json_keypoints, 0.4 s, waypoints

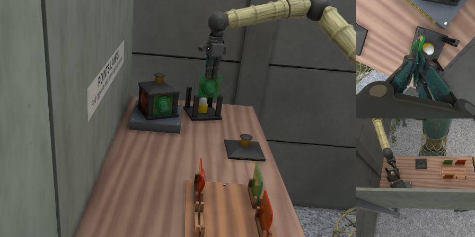R 771 -398 1076, 1 0 -100, 40 -92 0, 4. Base. Camera 718 1209 1572, 10 -90 -41, -99 -15 8
{"arm": {"points": [770.4, -398.5, 1196.4, 766.3, -387.6, 1076.4, 775.7, -409.2, 1076.4]}, "base": [0.0, 0.0, 0.000]}

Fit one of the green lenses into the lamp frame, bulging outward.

{"arm": {"points": [770.8, -397.8, 1141.7, 767.3, -388.5, 1021.7, 775.3, -406.9, 1021.7]}}
